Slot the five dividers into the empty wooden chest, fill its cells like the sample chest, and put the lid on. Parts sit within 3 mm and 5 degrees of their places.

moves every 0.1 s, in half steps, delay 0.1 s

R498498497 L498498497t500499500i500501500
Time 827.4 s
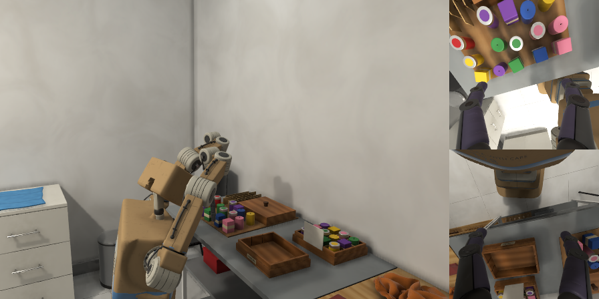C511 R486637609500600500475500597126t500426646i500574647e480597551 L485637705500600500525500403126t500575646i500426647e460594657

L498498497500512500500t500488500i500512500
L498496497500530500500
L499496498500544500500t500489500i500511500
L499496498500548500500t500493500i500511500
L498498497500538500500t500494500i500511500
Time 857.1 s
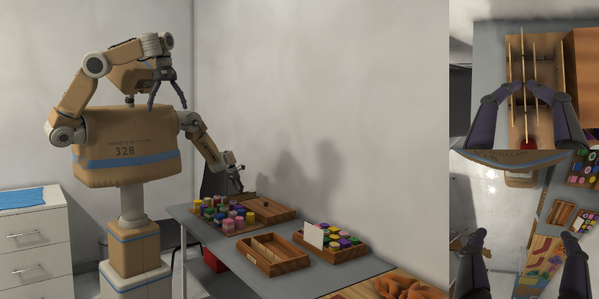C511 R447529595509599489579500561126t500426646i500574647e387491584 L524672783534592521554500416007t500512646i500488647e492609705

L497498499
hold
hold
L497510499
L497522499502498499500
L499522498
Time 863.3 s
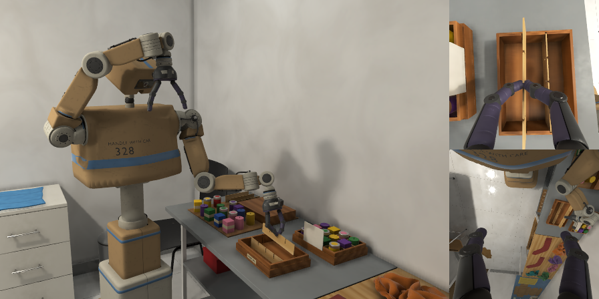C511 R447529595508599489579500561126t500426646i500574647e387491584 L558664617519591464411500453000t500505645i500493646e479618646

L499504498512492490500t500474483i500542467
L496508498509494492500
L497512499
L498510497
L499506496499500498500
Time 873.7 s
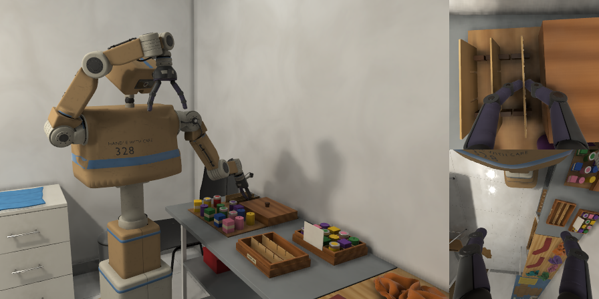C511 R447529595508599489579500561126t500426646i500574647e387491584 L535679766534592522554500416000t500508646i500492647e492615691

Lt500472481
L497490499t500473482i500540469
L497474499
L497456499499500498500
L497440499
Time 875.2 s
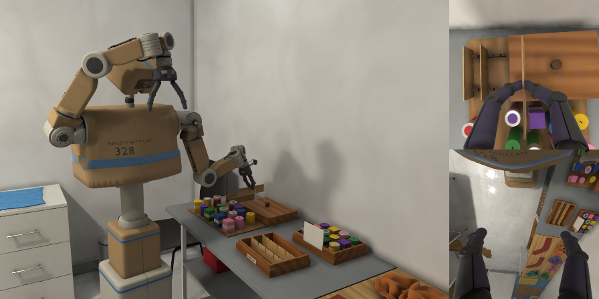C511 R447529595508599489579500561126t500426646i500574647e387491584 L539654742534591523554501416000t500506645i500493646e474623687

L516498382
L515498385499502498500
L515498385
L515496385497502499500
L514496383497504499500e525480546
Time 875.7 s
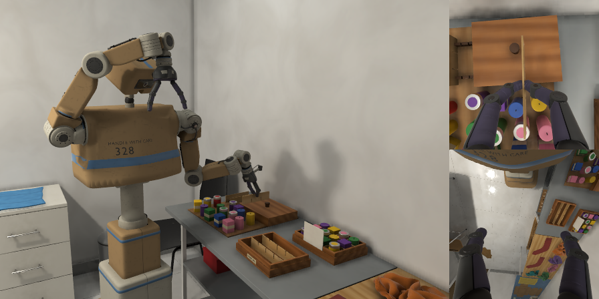C511 R447529595508599489579500561126t500426646i500574647e387491584 L543654711535591522552501415000t500506645i500493646e462622696

L516496382e545482532
L517494381
L517494384497502499500
L516494382
L515494385497504499500
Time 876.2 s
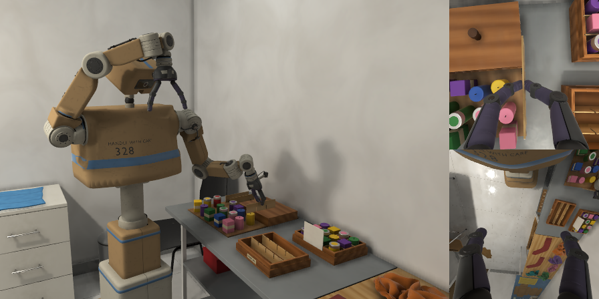C511 R447529595509599489579500561126t500426646i500574647e387491584 L547655681535591521551501414000t500506645i500493646e475616706

L517494384
L517494384
L519494384499502498500
L518494382
L518494382498502501500
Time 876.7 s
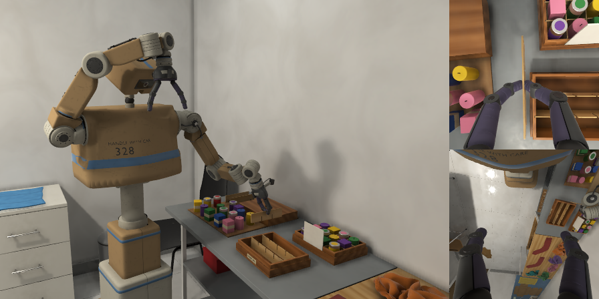C511 R447529595509599489579500561126t500426646i500574647e387491584 L551655651535591521549501413000t500506645i500493646e493614692

L516494382498502501500
L516494382497504499500
L517494384
L516498382
L513506386499502498500
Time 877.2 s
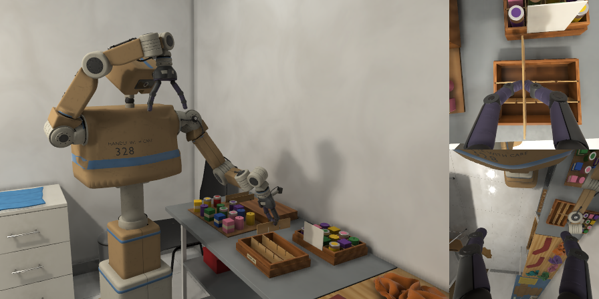C511 R447529595509599489579500561126t500426646i500574647e387491584 L555655621535592520548501412000t500506645i500493646e501611666

L513516403
L509530437e484478422
L501538473497502499500e482492454
L499532496
L498520501
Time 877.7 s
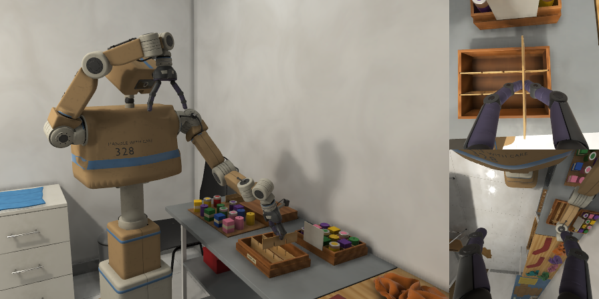C511 R447529595508599489579500561126t500426646i500574647e387491584 L558661600535592520547501412000t500506645i500493646e500605643

L497510502
L497504502t500474483i500541468
L498502501
hold
Le496496491
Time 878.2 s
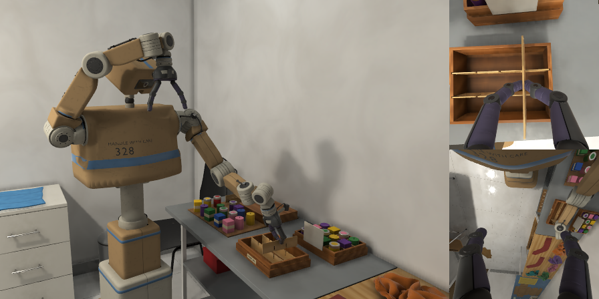C511 R447529595508599489579500561126t500426646i500574647e387491584 L559665600535592519547501411000t500506645i500493646e499606643

L497496502
hold
hold
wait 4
L497494502
hold
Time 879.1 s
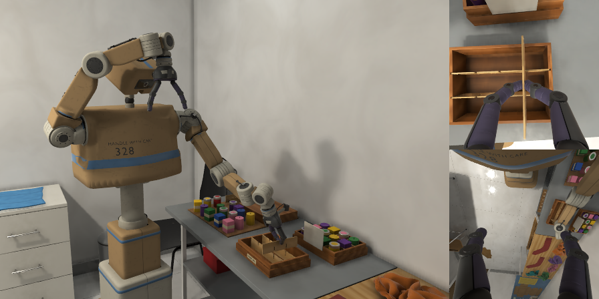C511 R447529595508599489579500561126t500426646i500574647e387491584 L559665600535592519547501411000t500506645i500493646e498606642

hold
hold
L500500500503498508500
L502504499503498515500
L500508500
L498510501501500504500
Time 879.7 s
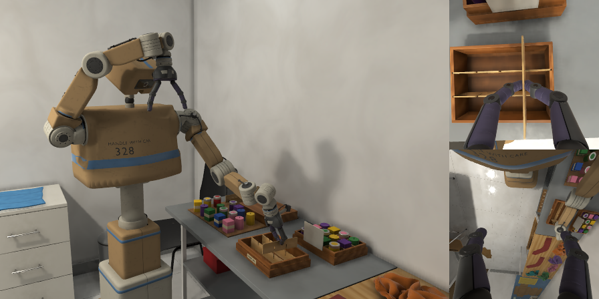C511 R447529595509599489579500561126t500426646i500574647e387491584 L559666600530593521547504412000t500506645i500493646e499604639

L499508503
L499504503
L497510502503500493500
L493514500505500489500
L493508500503500491500
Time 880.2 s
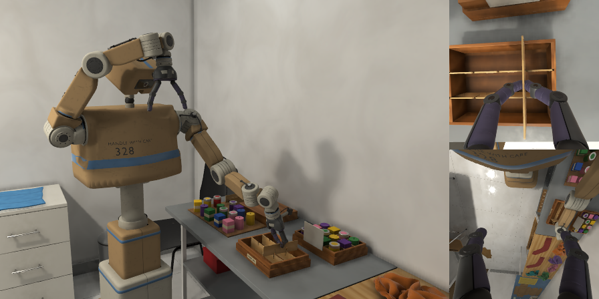C511 R447529595508599489579500561126t500426646i500574647e387491584 L559669600529593522547506412000t500506645i500493646e498602637

hold
hold
L498496501
hold
hold
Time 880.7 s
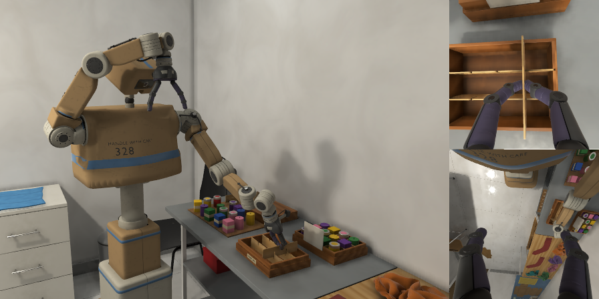C511 R447529595509599489579500561126t500426646i500574647e387491584 L559671600533591523548505412000t500506645i500493646e497603637

hold
L496510501
L496526501
L496530501
L497524502e497476471
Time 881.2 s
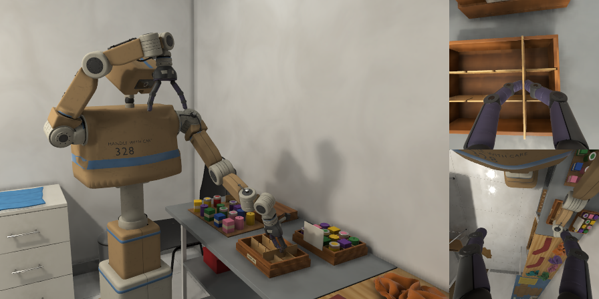C511 R447529595508599489579500561126t500426646i500574647e387491584 L559675600533592523548505412000t500506645i500493646e497602635

L496516501e500478474
L494510502e501484483
Le502494492
hold
hold
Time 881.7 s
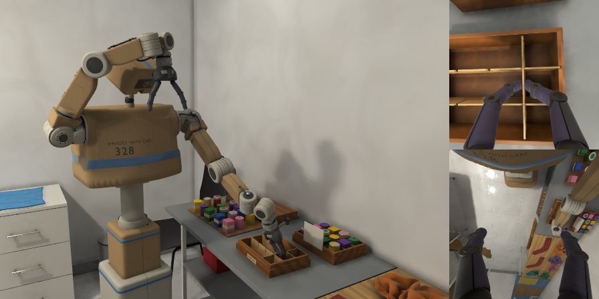C511 R447529595509599489579500561126t500426646i500574647e387491584 L559679600533592523548505412000t500506645i500493646e496599630

hold
Lt500486493i500524487
Lt500501500i500501500
Lt500502500i500498500
Lt500504500i500496500
Lt500507500i500493500
L497496502t500509501i500492500
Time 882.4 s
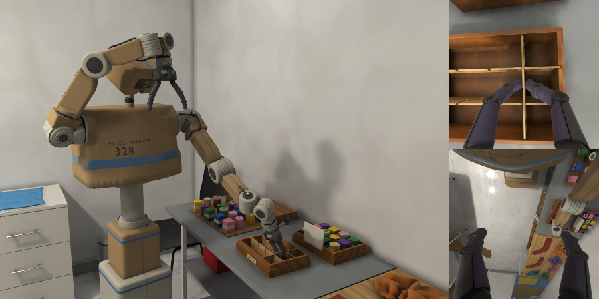C511 R447529595509599489579500561126t500426646i500574647e387491584 L559679600533592523547505412002t500509645i500491646e496599630

Lt500506501i500494500
Li500497500
L497486502
L497472502
L498454504502500499500
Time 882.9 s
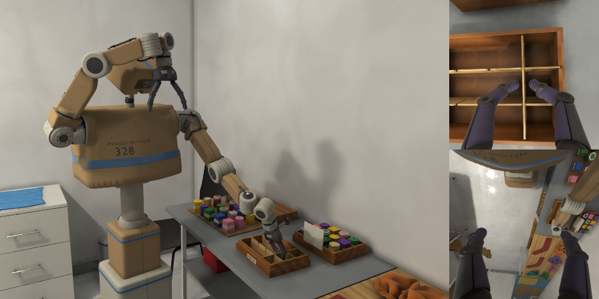C511 R447529595508599489579500561126t500426646i500574647e387491584 L559679600533592523548505412016t500517646i500484646e496599631

L497438502e507514522
L494434520e513522542
L490442550500498500500
L484460580
L477476604500498500500
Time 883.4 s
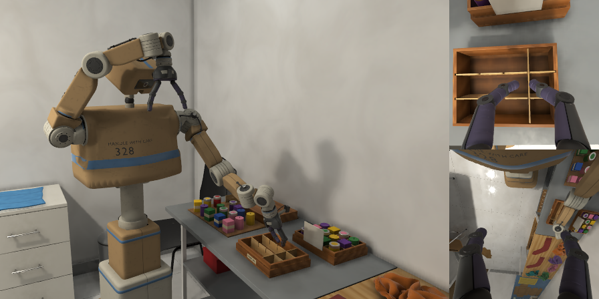C511 R447529595509599489579500561126t500426646i500574647e387491584 L559666604533591523548505412016t500517646i500484646e498605641

L477488614
L476494616
L477496618502496499500
L479498617
L479498617500498500500
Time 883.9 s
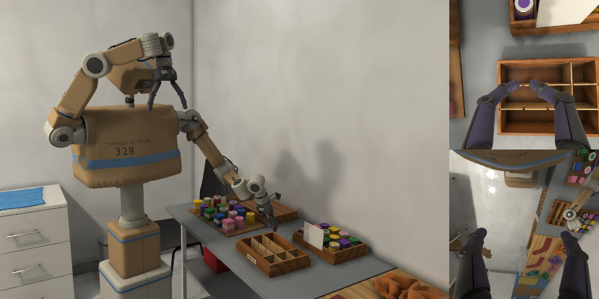C511 R447529596508599489579500561126t500426646i500574647e387491584 L553663632534591522549504413016t500517646i500484646e501612672

L477496618500498500500
L476496619
L477498618e451500582
L480498614502498499500e440504569
L478498615
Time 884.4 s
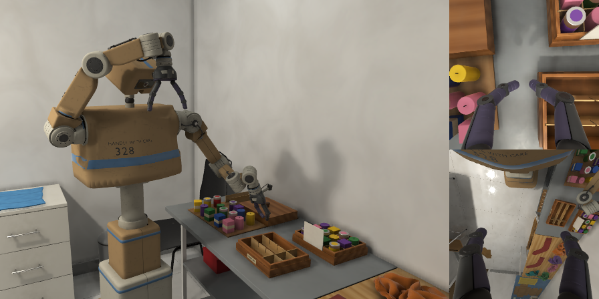C511 R447529596508599489579500561126t500426646i500574647e387491584 L548663662534592522549502413016t500517646i500484646e493612698

L477498614502498499500e416516536
L478498615502496499500e401528510
L477498618e400538480
L479498617502498499500e417540447
L478498620502498499500
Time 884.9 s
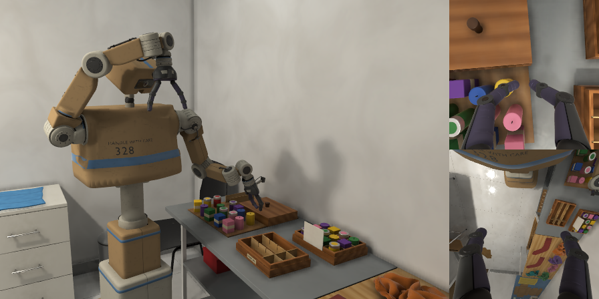C511 R447529595508599489579500561126t500426646i500574647e387491584 L543662692534592522551502414016t500517646i500484646e470617705

L477500618
L476502616
L473502616502498499500
L474502613
L476504612
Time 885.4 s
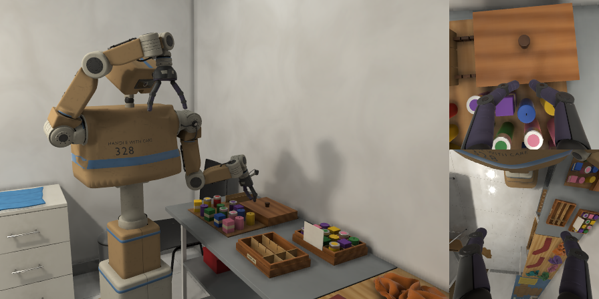C511 R447529595508599489579500561126t500426646i500574647e387491584 L538662723534591522552501414016t500517646i500484646e466625682

L476504612501498502500
L476502612
L479500610500498500500
L480500611
L479504610500498500500
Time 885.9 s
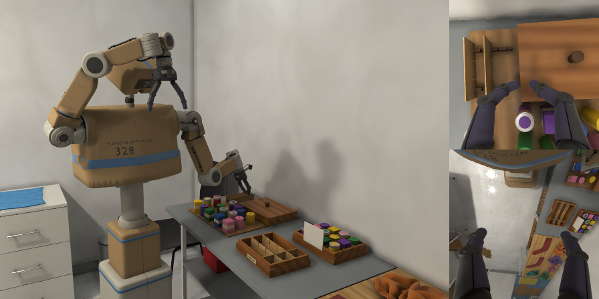C511 R447529596509599489579500561126t500426646i500574647e387491584 L531663753534591522553501415016t500517646i500484646e484620683

L478512608500498500500
L485524586499498498500
L493538550
L498540516
L500532500
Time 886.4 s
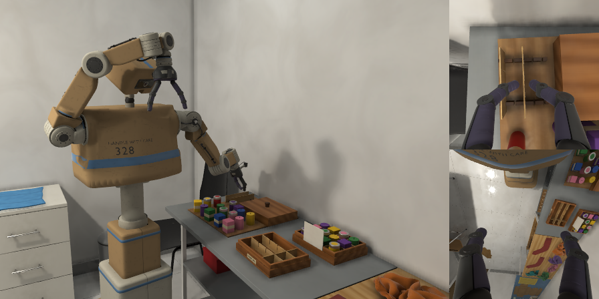C511 R447529596509599489579500561126t500426646i500574647e387491584 L527666777534591522554500416016t500517646i500484646e493611700

L502516496
L501508497
hold
hold
hold
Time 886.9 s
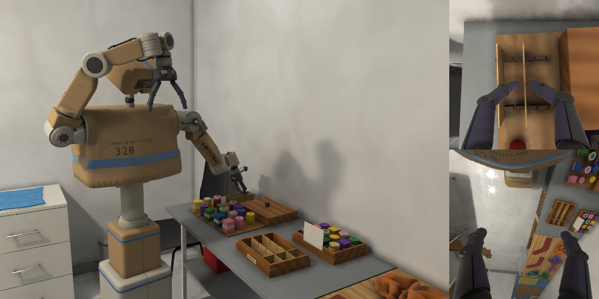C511 R447529595509599489579500561126t500426646i500574647e387491584 L527673778534591522554500416016t500517646i500484646e494610700

L497498499
hold
L499504498
L499516498
L499524498
L497524499
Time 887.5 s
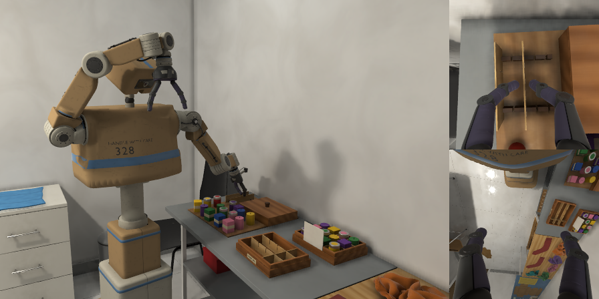C511 R447529595508599489579500561126t500426646i500574647e387491584 L528676778534591522554500416016t500517646i500484646e494610700

L498516501
L497506499
hold
hold
hold
hold
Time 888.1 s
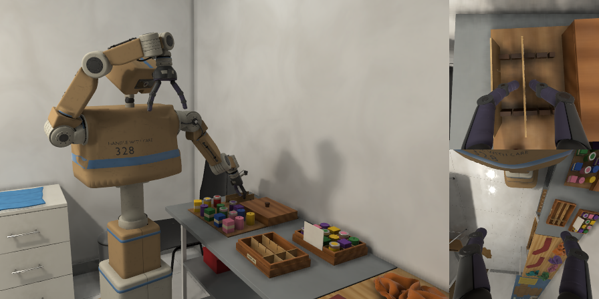C511 R447529595509599489579500561126t500426646i500574647e387491584 L528679778534591522554500416016t500517646i500484646e494610701

hold
L499496498
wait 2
L497498499
Lt500495500i500504500
hold
Lt500495500i500504500
